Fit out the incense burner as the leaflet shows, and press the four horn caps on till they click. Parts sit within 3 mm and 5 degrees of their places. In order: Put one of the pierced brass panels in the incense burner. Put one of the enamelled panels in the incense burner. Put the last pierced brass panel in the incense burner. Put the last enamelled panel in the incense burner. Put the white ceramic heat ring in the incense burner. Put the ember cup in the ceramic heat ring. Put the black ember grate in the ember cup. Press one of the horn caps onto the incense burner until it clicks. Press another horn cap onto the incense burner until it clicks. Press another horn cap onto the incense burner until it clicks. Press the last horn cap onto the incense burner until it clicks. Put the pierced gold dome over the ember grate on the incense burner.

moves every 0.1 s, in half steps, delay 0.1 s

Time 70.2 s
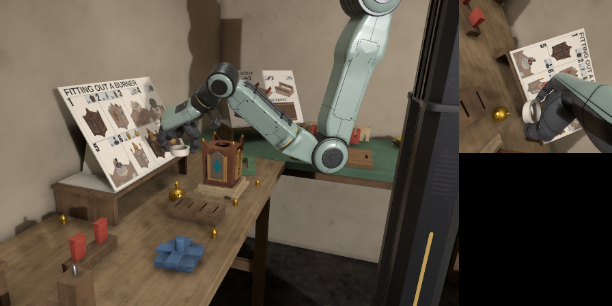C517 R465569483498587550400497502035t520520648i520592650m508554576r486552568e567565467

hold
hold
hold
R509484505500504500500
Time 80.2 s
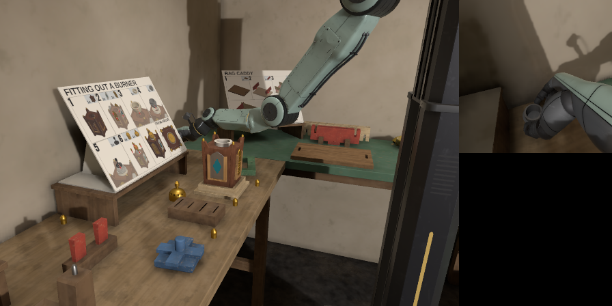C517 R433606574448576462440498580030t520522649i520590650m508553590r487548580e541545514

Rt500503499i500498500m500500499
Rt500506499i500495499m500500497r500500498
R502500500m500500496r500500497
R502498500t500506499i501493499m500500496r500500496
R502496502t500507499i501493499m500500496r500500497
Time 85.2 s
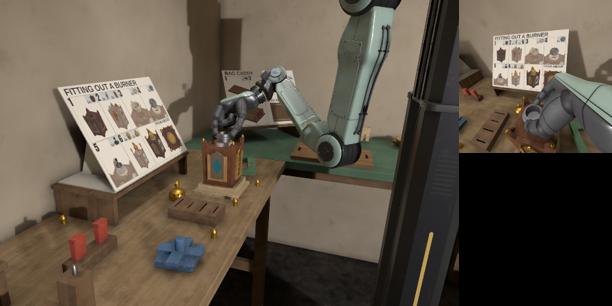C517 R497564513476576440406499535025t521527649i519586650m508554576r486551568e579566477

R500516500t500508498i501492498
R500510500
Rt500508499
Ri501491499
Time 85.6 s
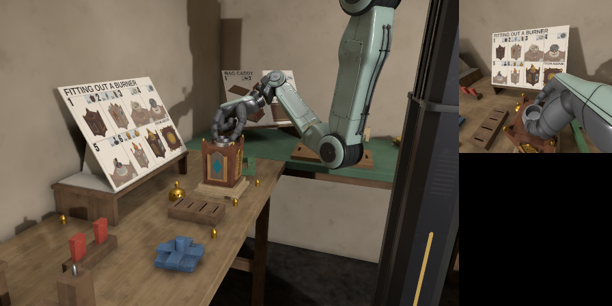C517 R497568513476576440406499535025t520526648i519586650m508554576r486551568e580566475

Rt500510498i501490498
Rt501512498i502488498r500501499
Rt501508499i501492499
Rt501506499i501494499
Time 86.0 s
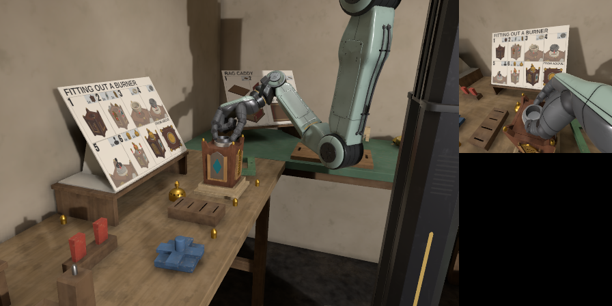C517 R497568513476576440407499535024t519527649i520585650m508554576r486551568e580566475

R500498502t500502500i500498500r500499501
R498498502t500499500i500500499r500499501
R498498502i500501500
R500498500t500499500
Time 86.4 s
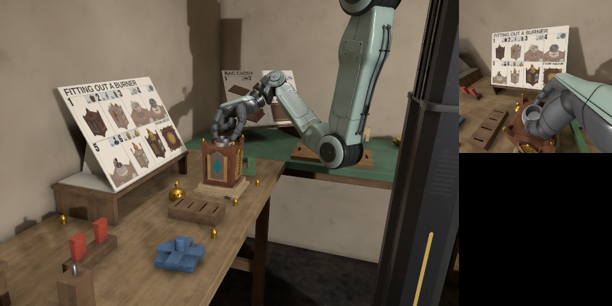C517 R497567513476576440407499535026t519526649i519587650m508554576r487551568e580566476

R502498500i500501500
R502496500t500497500i500503500
R502486500t500494500i500506500m500499504r500499503
R500476500t500492500i500508500m500499508r500499506
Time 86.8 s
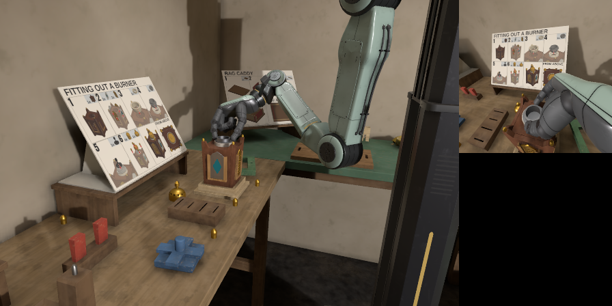C517 R497567513476576440407499535028t519524649i519588650m508554576r486551568e580566476

R496474504m500498509r500498508
R493474513m499500507r500499506
R486476534500506500500m499500505r500499505
R476480559502516500500
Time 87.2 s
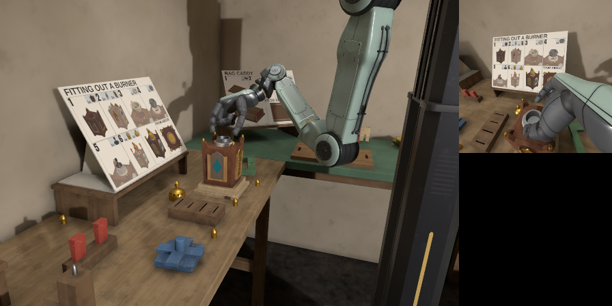C517 R497561515476577440407498535038t519517649i519596650m508552586r487549576e578565479

R468488578504524498500m500500502
R461496589504528498500r500500501
R458504595504532498500
R458510595506532497500
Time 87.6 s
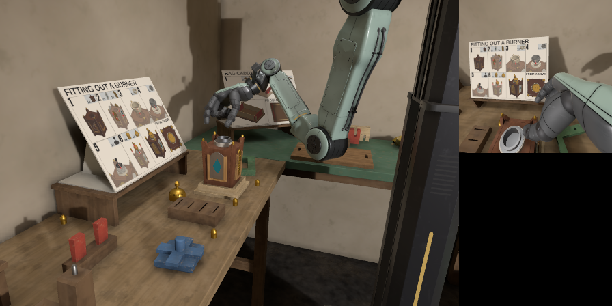C517 R490559531468578446413499550039t519516649i519596650m508552589r487548579e572564489

R454518594506532497500
R452526592506534497500
R451530586506534497500
R451532582506534497500
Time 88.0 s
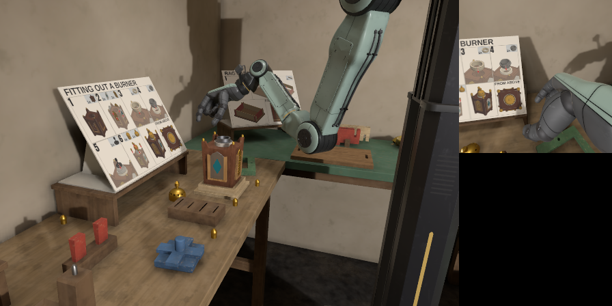C517 R479562552458580457428500569039t519516649i519596650m508552589r487549580e567561496

R449534582506534497500
R449540582506534495500
R447546582506534495500
R444550581506534495500
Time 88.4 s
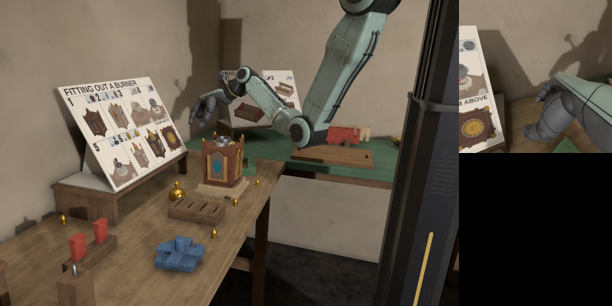C517 R467570571452582469446500584039t519516649i519596650m508552589r487549580e561558501

R444550577506534495500
R444550573506532495500
R447552570506532495500
R453552566504530498500
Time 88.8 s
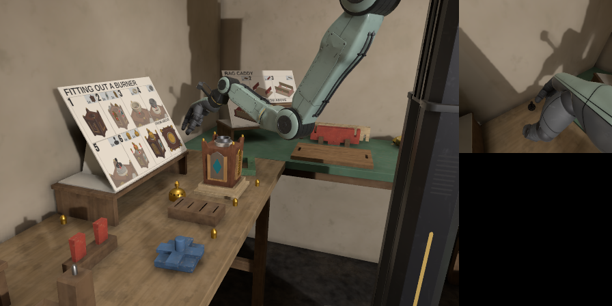C517 R455581589449584483468500595039t519516649i519596650m508552589r487549580e551553508

R458550557504528498500
R461544549504526496500
R469534534504520496500
R480524518504514498500
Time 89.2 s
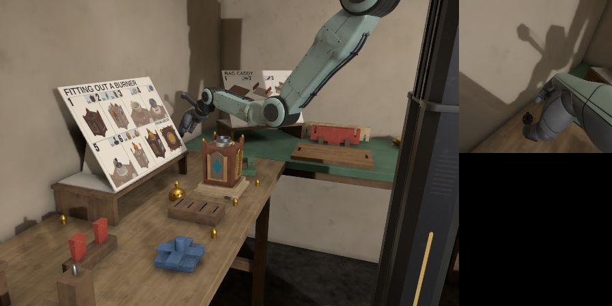C517 R445592602449586494488500599039t519516649i519596650m508552589r487549580e541544515

R491514509502508500500
R498506502
R500504500
hold
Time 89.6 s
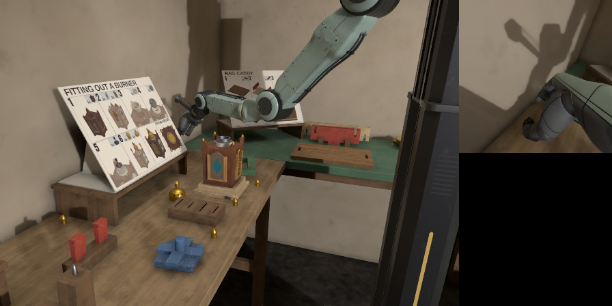C517 R442595606449586498494499600039t519516649i519596650m508552589r487549580e537541516

hold
R500500498
hold
hold
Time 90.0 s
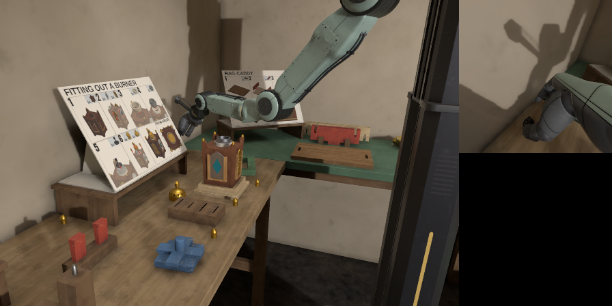C517 R442596605450586498494499600039t519516649i519596650m508552589r487549580e537541516

R498512498i500499500
R496524496t500504500i500496500
R494526497t500508500i500492500
R494526499t500510500i500490500
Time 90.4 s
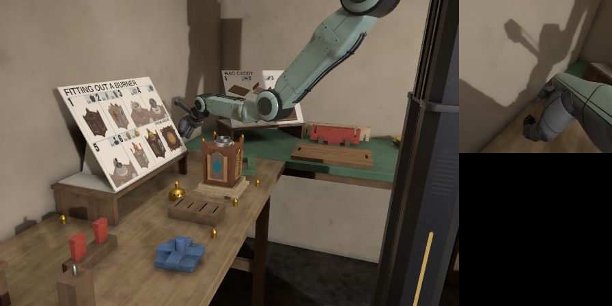C517 R442598605450586498494499600038t519517649i519595650m508552589r487549580e537541516

R496524498t500511500i501489500
R498520498t500510500i501489500
R498510500t500509500i500495500
R498504500t500504500i500495500
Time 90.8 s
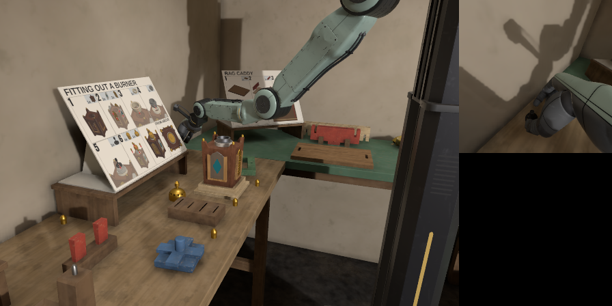C517 R441604605450586498494499600019t519529649i520582650m508552589r487549580e535540517

Rt500500499i500499500
R500502498t500505498i501492498m500500499r500500499
Rt500501500i500498500m500500501r500499500
Rt500503499i500496499m500500501r500500499
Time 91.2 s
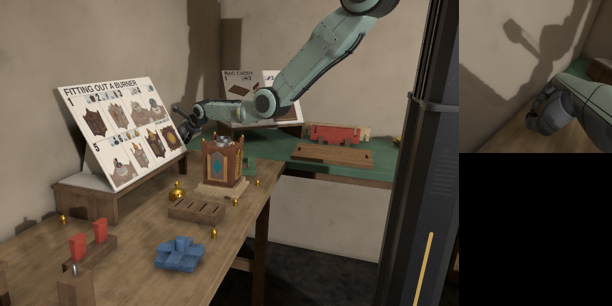C517 R440604604450586498494499600012t520534648i521578650m508552589r487549579e535539517

Rt501509498i501492498m500500497r500500497
Rt500499500i500501500m500501500r500500501
Rt500499501i500501501r500500501
Rt500502500i500498500m500500499r500501499
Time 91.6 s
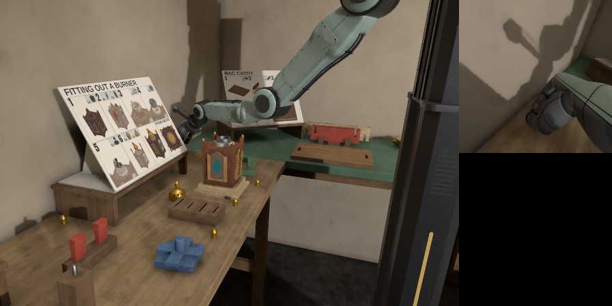C517 R440604604450586498494499600003t520540647i522571648m508552587r487548578e535539517

Rt501510498i502490497m500500496r500500496
Rt500500501i500501501m500500501r500500501
Rt499496502i499506502
Rt499500500i499501500m500500502r500500502
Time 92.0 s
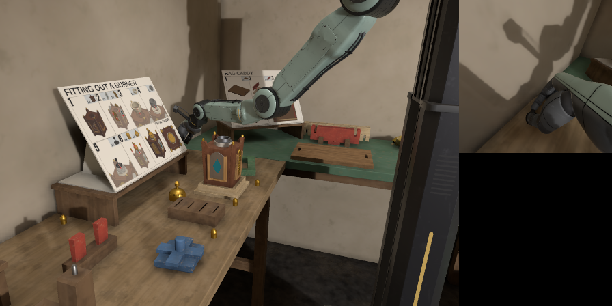C517 R440604604450586498494499600001t520542647i522570649m508553586r487548577e535539517

Rt501509497i501491497m500500497r500501497
Rt501513496i502487496r500500496
Rt500497501i499504501m500500502r500500502
Rt500500501i499502501m500500503r500499503
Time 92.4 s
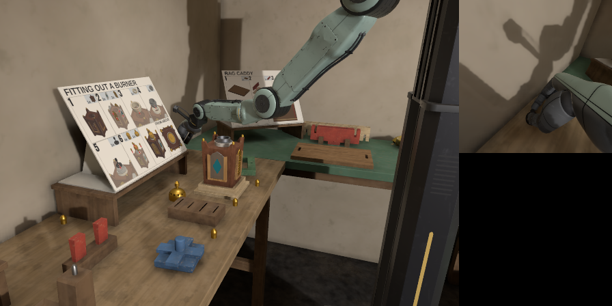C517 R440604604450586498494499600000t520543647i522569648m508553586r487549576e535539517

Rt501505499i500497499m500500499r500500499
Rt501511497i501490497m500500496
Rt501510497i502490497r500500496
Rm500500496r500500497
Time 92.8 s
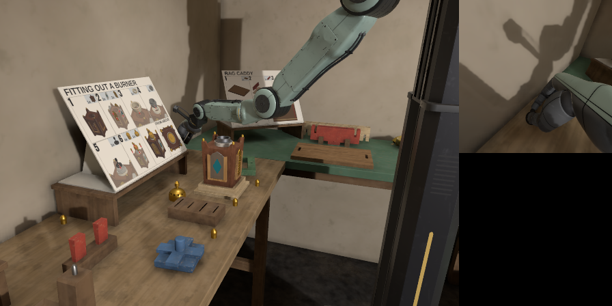C517 R440604604450586498494499600000t520544648i522570649m508553586r487549576e535539517

R500498500t501509497m500500496r500500497
R504486500m500500496r500501497
R510472499500498500500m500500496r500501497
R517458488500492500500m500500496r500501497
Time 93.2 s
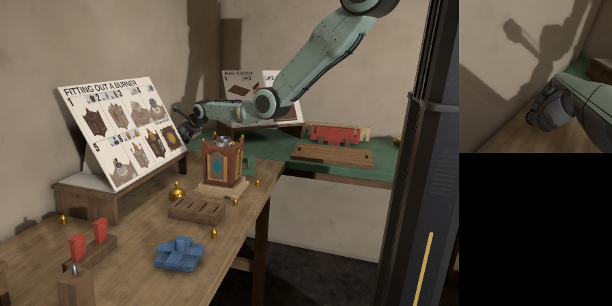C517 R441603604450586498494499600000t520544647i522569649m508553582r487549573e535540517

R525450471500486500500
R532444460500482500500m500501497r500501497
R537444456500478500500
R539442450500476500500
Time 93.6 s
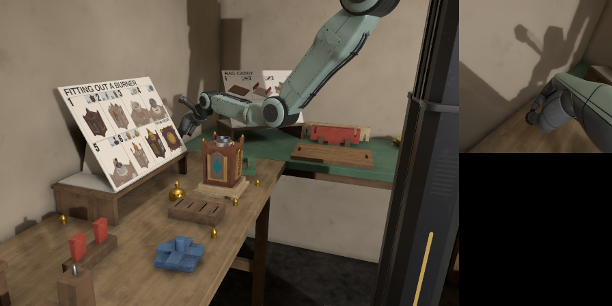C517 R446593599450586494485498599000t520544647i522569649m508553577r487550569e542547512

R536440444498474500500r500501499
R538436440498474500500
R543434437498474500500
R545436433498472500500
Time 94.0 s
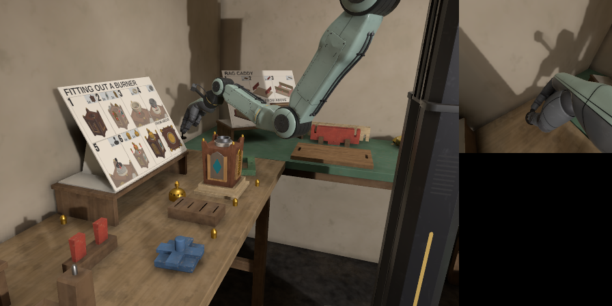C517 R455579587452586486468498595000t520544647i522569649m508554576r487551567e551553506

R545442431498472498500
R545448429498472498500
R544452425498472500500
R548456422496472500500
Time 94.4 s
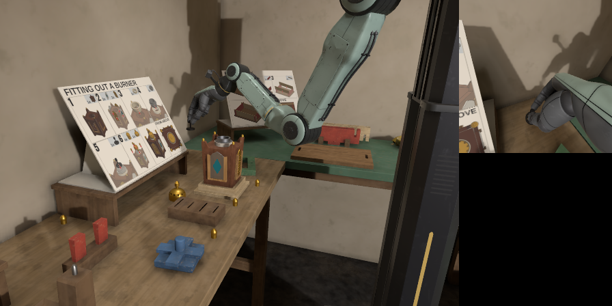C517 R465566572456587477450497587000t520544647i522569649m508554576r487551567e557557501

R550460424496472498500
R550464426498472498500
R552468422498472498500
R555474418498472500500t503509497
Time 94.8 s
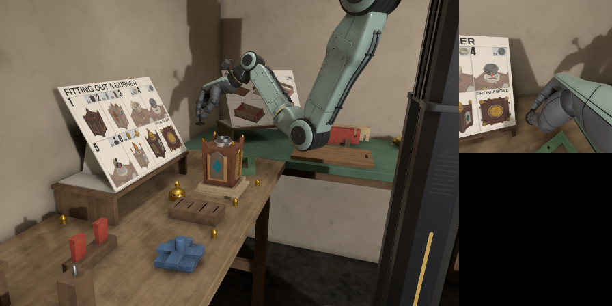C517 R476557554461587469434497575000t520544647i522569649m508554576r487551567e563560497

R557480413498472500500
R557486413496472498500
R555492416496474498500
R548500422498476498500
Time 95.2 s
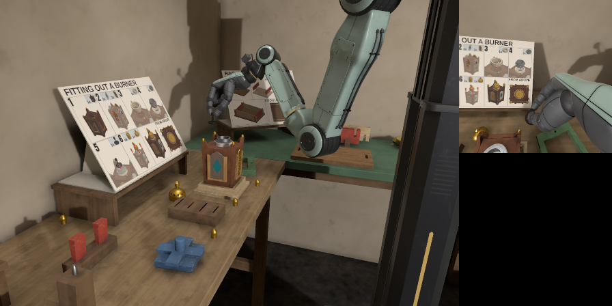C517 R489552536468587462421497561000t521544647i522570649m508554576r487551567e569563490

R541508433498478498500
R531510450498482498500
R519508468498486500500
R508506483
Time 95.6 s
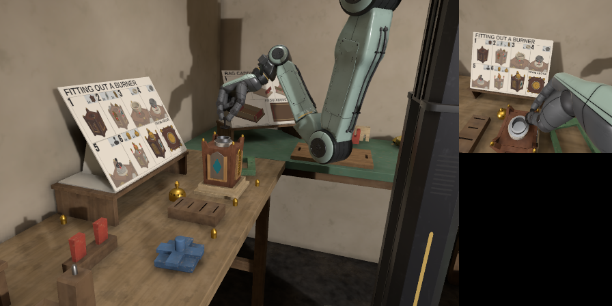C517 R499553521474587458412498548000t521544647i522570649m508554576r487551567e575565483

R503504492498496498500
hold
R500500500t501509498
hold
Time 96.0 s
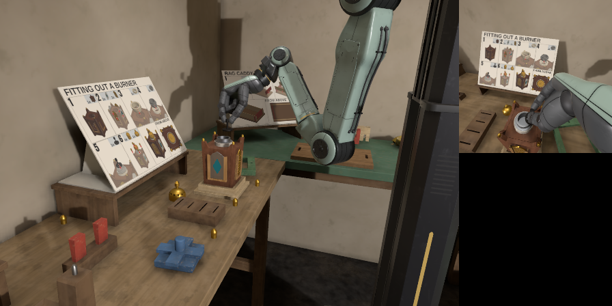C517 R500554518476587456411499545000t521544647i522570649m508554576r487551567e576565481

hold
hold
R493504487
R487512475
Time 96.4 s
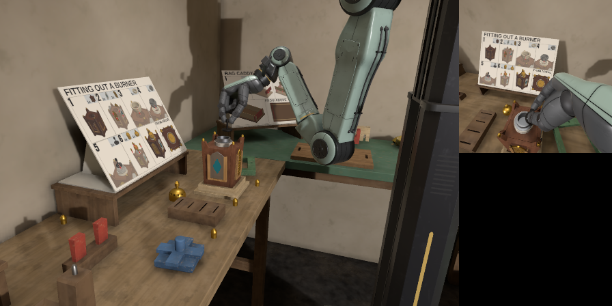C517 R500554519477586456411499545000t521544648i522570649m508554576r487551567e576565482

R489518477
R492520485
R495514494
R498506500
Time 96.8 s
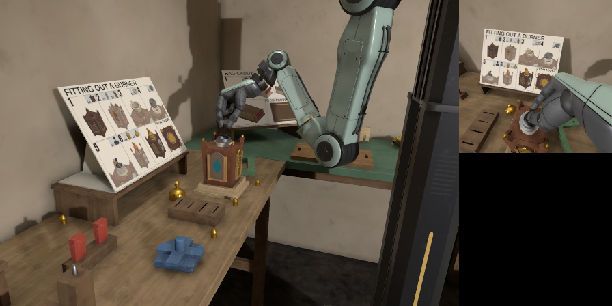C517 R498558514477587456411499545000t520544648i522570649m508554576r487551567e578566477

hold
R500502498
R500504498
R498506500
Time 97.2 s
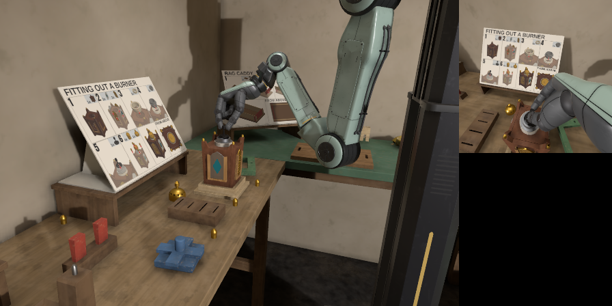C517 R498559514477586456410499545000t520544648i522570649m508554576r487551567e579566476

R498512500
R500522498
R500526498
R500524498
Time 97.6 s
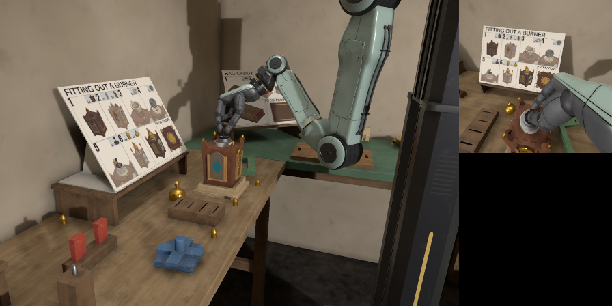C517 R498562514477586455410499545000t520544648i522570649m508554576r487551567e580566475

R500514500
R500504502
R500500502
hold
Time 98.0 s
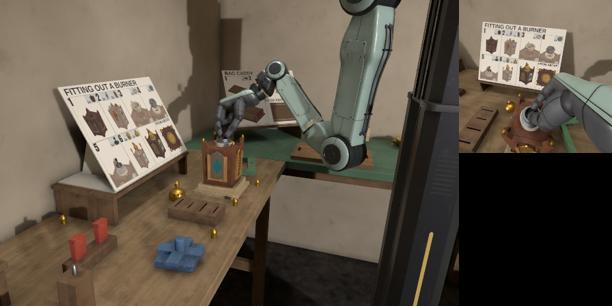C517 R498565514477586455410499545000t521544648i522570649m508554576r487551567e581566473

hold
Rt500505499i500495499
R500498500t500499500i500499500
Ri500501500
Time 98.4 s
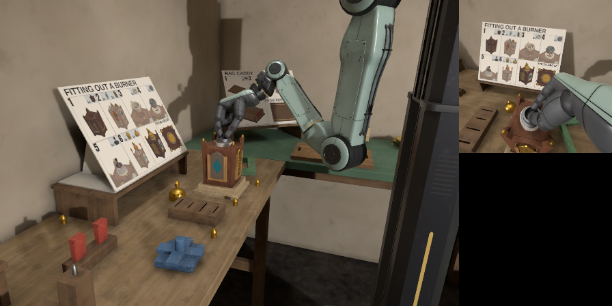C517 R498565514477586456411499545000t520544648i522570650m508554576r487551567e581566473

R502498500t500499500
Rt500499500i500501500
R500496500i500501500
R500486500t500494500i499505500m500500501r500500501
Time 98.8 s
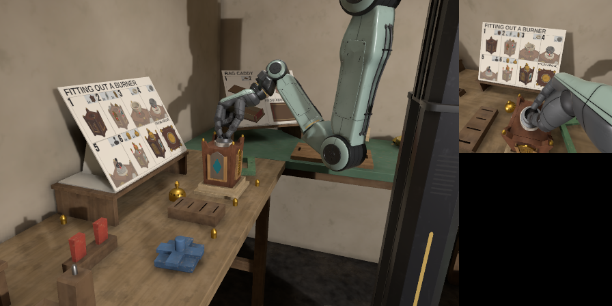C517 R498565514477586456411499545001t520543648i522572650m508554576r487551567e581566473

R500474498t500490500i499508500m500501504r500498506
R499470494m500499508r500497508
R496470486m500499505r500497508
R482476468t499498500i499501500m500499507r500499506
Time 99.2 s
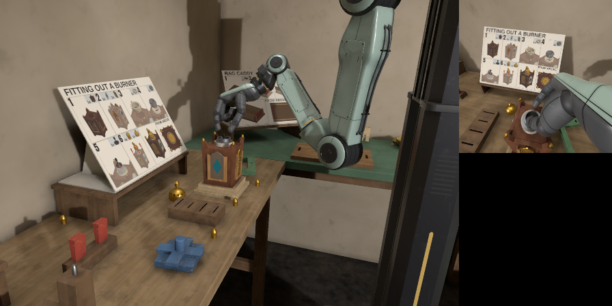C517 R498559513476587456411499545014t520533648i521579650m508553582r487549574e580566475

R468484447502498500500m500499506r500500504
R459490434508496497500m500499505
R454490431512492497500m500500503
R452488431514490496500r500500501
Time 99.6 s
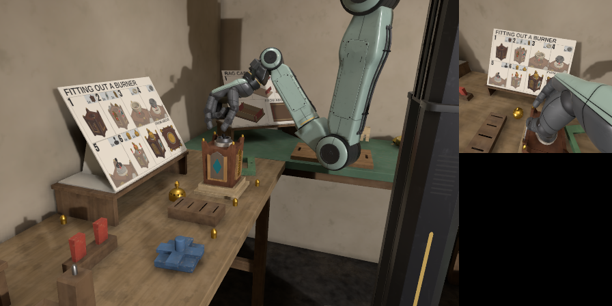C517 R491556501479589459410498543015t519532648i520580650m508552588r487548579e578566474

R452490433515490494500
R452494431515490494500
R450498429516490496500
R446500429516490496500
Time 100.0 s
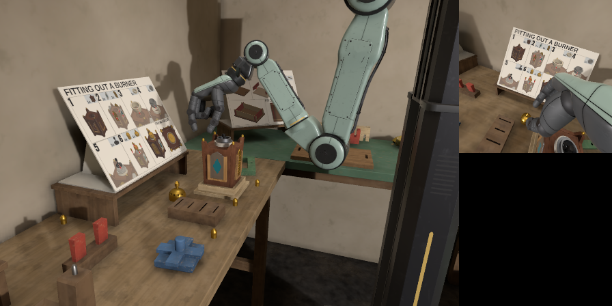C517 R480554486486594469406498535015t519532648i520580650m508552589r487548580e572565475

R444500428518490496500
R439502424518490498500
R433504423518488498500
R429506419520488498500
